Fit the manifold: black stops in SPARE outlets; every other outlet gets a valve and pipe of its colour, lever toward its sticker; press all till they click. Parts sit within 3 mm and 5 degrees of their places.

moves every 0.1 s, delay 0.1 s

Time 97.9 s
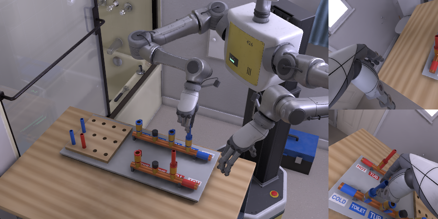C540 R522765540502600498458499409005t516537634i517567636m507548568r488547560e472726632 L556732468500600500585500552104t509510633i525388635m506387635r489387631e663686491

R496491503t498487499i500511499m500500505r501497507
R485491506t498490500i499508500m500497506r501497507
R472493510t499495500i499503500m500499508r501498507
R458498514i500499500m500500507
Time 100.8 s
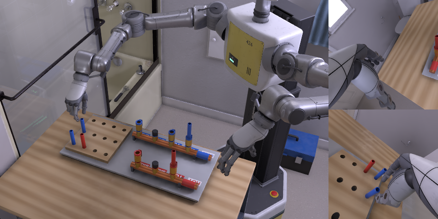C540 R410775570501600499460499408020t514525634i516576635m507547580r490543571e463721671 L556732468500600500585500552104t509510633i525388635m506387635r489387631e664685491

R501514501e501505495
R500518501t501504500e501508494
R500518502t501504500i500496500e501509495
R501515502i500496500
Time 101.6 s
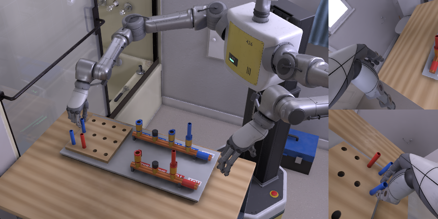C540 R410785570500600500460500408008t516534634i517568635m507547580r490543571e464725670 L556732468500600500585500552104t509510633i525388635m506387635r489387631e664685491

Rt500503500i500496500
Rt500501500i500495500
Rt501511496i502489496m500500499r500500499
Rt502524491i504477490m500500497r500500497
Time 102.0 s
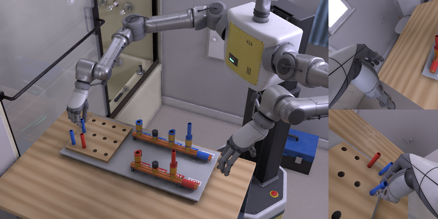C540 R410785570500600500460500408004t516535634i517564636m507547580r490543571e463725670 L556732468500600500585500552104t509510633i525388635m506387635r489387631e664685491

Rt504535484i506469483m500500496
R501495502t504533485r500500497
R501490502t504533485m500500497r500500497
R501481501t504533485m500500497r500500497
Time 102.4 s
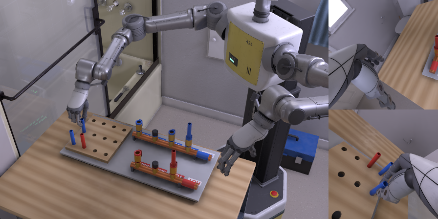C540 R410784570500600500460500408001t516537634i518563635m507547576r490543568e463725670 L556732468500600500585500552104t509510633i525388635m506387635r489387631e664685491

R504474500t503533485m500500497r500500497
R513472498t504533485m500500497r500500497
R524474496t504533485m500500497r500501497
R535476493t504533485m500500497r500501497
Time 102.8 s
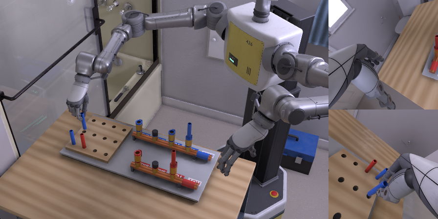C540 R412775570500600500460500408001t516538634i518563635m507547573r490544565e463720672 L556732468500600500585500552104t509510633i525388635m506387635r489387631e664685491

R543478491500501500500t504533485m500500497
R548480489t504533485m500501497r500501498e499490501
R549481489t504533485e499488498
R549481489t504533485m500501499r499501499e499492494
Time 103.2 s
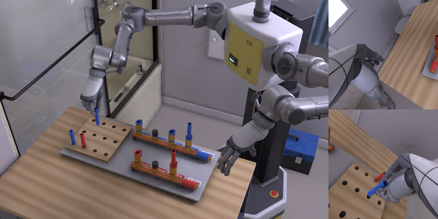C540 R430765566499600500459500409001t516538634i518563635m507547569r490545562e463716675 L556732468500600500585500552104t509510633i525388635m506387635r489387631e664685491

R548480489500500499500t504533485r499502499e499493491
R548481489t504533485
R548482489t504533485
R549484489t504533485
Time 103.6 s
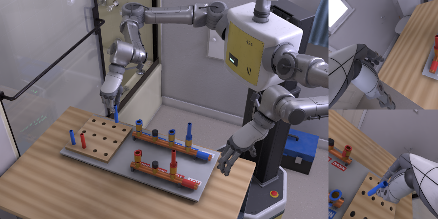C540 R450757560499600500458500409002t516538634i518563635m507548568r489547560e463712673 L556732468500600500585500552104t509510633i525388635m506387635r489387631e664685491

R550488489t504533485
R551493488t504533485
R551497489t504533485
R551499489500501499500t504533485e502499473
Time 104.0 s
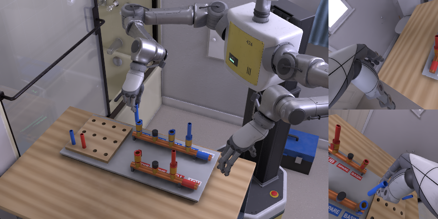C540 R475752554499600500459500409002t516538634i518563635m507548568r489547560e463711663 L556732468500600500585500552104t509510633i525388635m506387635r489387631e664685491

R551499488t505533485
R550500488t505533485
R547502490t505533485
R536506493t505533485
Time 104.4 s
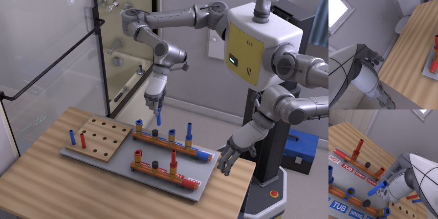C540 R497752549500600500458500409002t516538634i518563635m507548568r489547560e465711650 L556732468500600500585500552104t509510633i525388635m506387635r489387631e663686491

R523510496t505533485
R511510499t505533485i505469485
R503507501t505533485
Rt505533485
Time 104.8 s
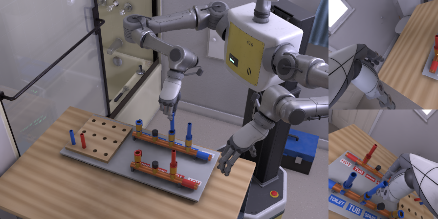C540 R505756547500600500458500409002t517538634i518563635m507548568r489547560e466714645 L556732468500600500585500552104t509510633i525388635m506387635r489387631e663686491

Rt505532485i506469484
Rt505532485
Rt504525490i505475489m500501499
R500500502t503517494i503483493r500500499
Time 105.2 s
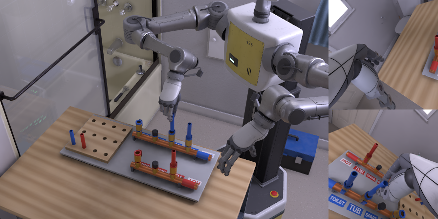C540 R505757547500600500458500409001t517538634i517563635m507548568r489547560e466714645 L556732468500600500585500552104t509510633i525388635m506387635r489387631e664686491

R499501504498500501500t503514496i503486495
R499502505496500502500
R500503504r500500501
R501503503
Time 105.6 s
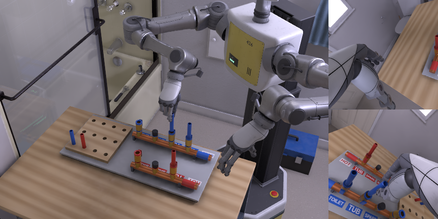C540 R505758548499600497458497409003t516537634i518564635m507549567r489547559e466716647 L556732468500600500585500552104t509510633i525388635m506387635r489387631e664686491

R501503502499500500500
R500504501t503516494i501485494
R500505501t503517494i501484494
R501505502i502483494m500499501
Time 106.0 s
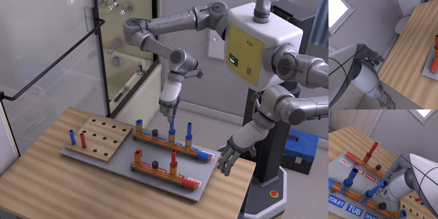C540 R505759548498600496458496410003t516537634i518564635m507549567r489547560e466718647 L556732468500600500585500552104t509510633i525388635m506387635r489387631e664686491

R501506502
R500507501t504520492i504480492
R500506501t504522492i504478491
R500505502
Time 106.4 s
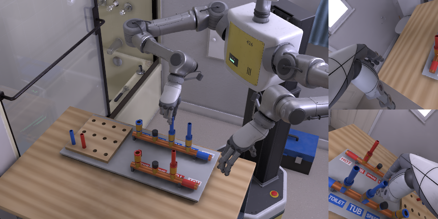C540 R505762548498600496458496410002t517538634i518564635m507548568r489547560e466721648 L556732468500600500585500552104t509510633i525388635m506387635r489387631e663686491

R501504502t504521492
R501503501
Rt503515495i503483494m500501499
Ri503484494
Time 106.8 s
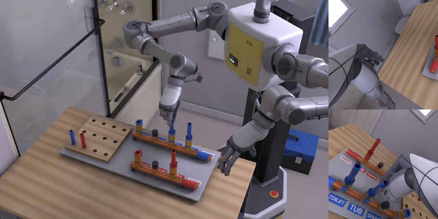C540 R505764548498600496458496410002t517538634i517564635m507548568r489547560e466722648 L556732468500600500585500552104t509510633i525388635m506387635r489387631e664686491

R500501502t503519493i503480492
Rt504522491i504477490
Rt502514495i502486495
Rt501502499i501498499
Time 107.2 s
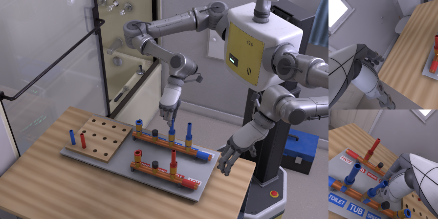C540 R505764548498600496458496410002t517538634i517564635m507549567r489547560e466722648 L556732468500600500585500552104t509510633i525388635m506387635r489387631e663686491

R500502501t500499500i499501500
R500501501i500501500
Rt500499500i500501500
R500499502t500499500i500501500
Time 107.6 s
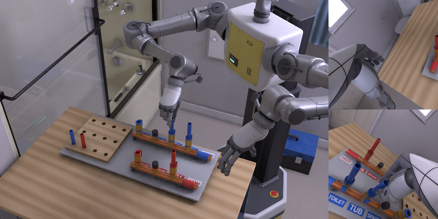C540 R505765548498600496458496410005t516536634i517566635m507549567r489547560e466722648 L556732468500600500585500552104t509510633i525388635m506387635r489387631e663686491

R499497502t499496500i499504500
R497494502t498492500i499508500m500498504r500498504
R490493501t498491500i499508500m500496506r500499505e498492505
R477495501m499499506r500499506e497490510
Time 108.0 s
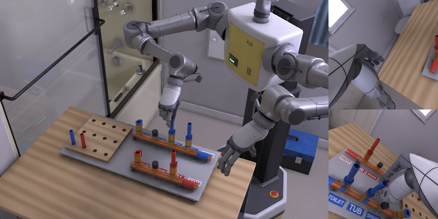C540 R504763548498600496458496409013t515531634i516572635m507548569r489546562e466720649 L556732468500600500585500552104t509510633i525388635m506387635r489387631e664686491

R463498501m499500507r500499506e496494517
R452502501501499500500i500501500m499500507
R447504501m500500502r501498504
R446506502m500500502
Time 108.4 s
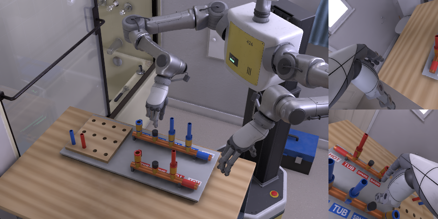C540 R486764548498600498458497409019t515526634i516576635m507546578r489545569e464718657 L556732468500600500585500552104t509510633i525388635m506387635r489387631e664685491

R446506502500500500500m500501502
R446506501r500500501
R446506501500500500500
R446507501500500500500m500500501e500498501
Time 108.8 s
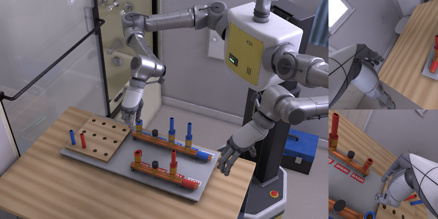C540 R463767547499600498459498409019t515526634i516576635m507547579r489543571e463718661 L556732468500600500585500552104t509510633i525388635m506387635r489387631e664685491

R446506501500500500500m500500501e500497494
R446505501e501499492
R446506501501499500500e502501485
R446506501e503502480
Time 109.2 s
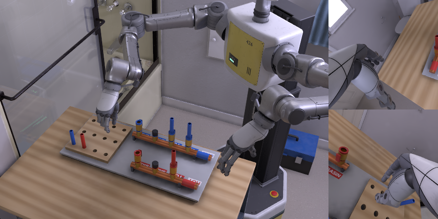C540 R439770547500600499459499409019t515526634i516576635m507547580r489544571e464717658 L556732468500600500585500552104t509510633i525388635m506387635r489387631e664685491

R449507501e504503478
R455507501e504503474
R465506501
R480505501
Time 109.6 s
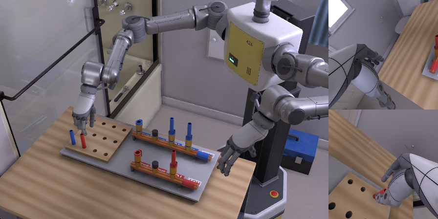C540 R417773547501600500460501408019t515526634i516576635m507547580r489544571e465718649 L556732468500600500585500552104t509510633i525388635m506387635r489387631e664685491

R492504501
hold
hold
hold
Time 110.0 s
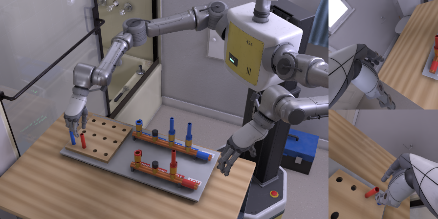C540 R413775547500600500460500408019t515526634i516576635m507547580r489544571e466719648 L556732468500600500585500552104t509510633i525388635m506387635r489387631e664685491

hold
hold
R502499501
hold
hold
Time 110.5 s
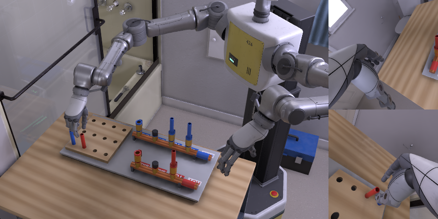C540 R414775547500600500460500408019t515526634i516576635m507547580r489544571e466719648 L556732468500600500585500552104t509510633i525388635m506387635r489387631e664685491

R501506502i500499500
R501514502t501503500i500495500
R501519501t501504500
R501518501i500495500
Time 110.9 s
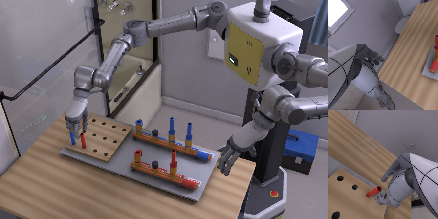C540 R414779547500600500460500408017t515527634i516574636m507547580r489544571e466722647 L556732468500600500585500552104t509510633i525388635m506387635r489387631e664685491

R501514502t500503501i500495500
R500508502t500503501i500495500
R501503502t500503500i500494500
Rt501505500i500494500
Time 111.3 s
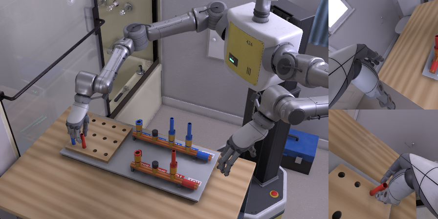C540 R414785547500600500460500408010t515531635i517568636m507547580r489544571e467725647 L556732468500600500585500552104t509510633i525388635m506387635r489387631e664685491

Rt501506500i501494500
Ri501494500
Rt500506498i501493498
Rt502518493i503480492m500500497r500500497
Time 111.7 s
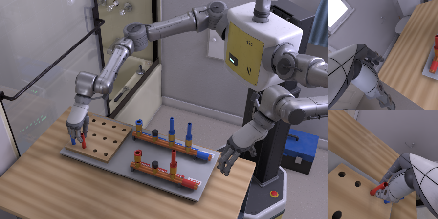C540 R414785547500600500460500408004t516535635i517564636m507547580r489544571e467725647 L556732468500600500585500552104t509510633i525388635m506387635r489387631e664685491

Rt504531486i506470484
Rt504535484i507468482m500500496r500500497
R501495502t504535485i507467483m500500497r500500497
R501490502t504534485m500500497r500500497
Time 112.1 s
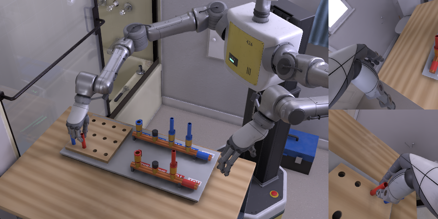C540 R414785547500600500460500408002t516536634i517561635m507547577r489544568e467725647 L556732468500600500585500552104t509510633i525388635m506387635r489387631e664685491

R501480501t504534485m500500497r500500497
R503473500t504534484m500500497r500500497
R512471496t504534484m500500497r500501497e498483497
R523474490t504534484i507467482m500500497r500501497
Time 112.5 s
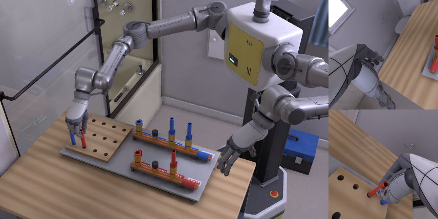C540 R414778547500600500460500408002t516536634i517561636m507547574r489544565e466721648 L556732468500600500585500552104t509510633i525388635m506387635r489387631e664685491

R534476485t504533485m500500497r500501497
R542479482501501500500t504533485m500500497r500501498
R545480479t504533485m500501497
R546480479t504533485r500502499
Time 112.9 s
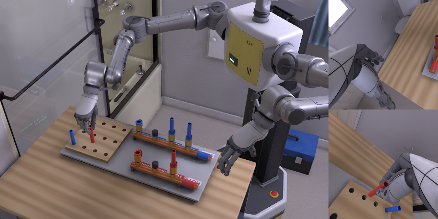C540 R428767540499600500459500409002t516536634i517562636m507548570r489545561e466715648 L556732468500600500585500552104t509510633i525388635m506387635r489387631e664685491

R545480479t504533485e504490484
R545480479t504533485e504488484
R545481479t504533485e506489482
R545481480500501499500t504533485e507491480
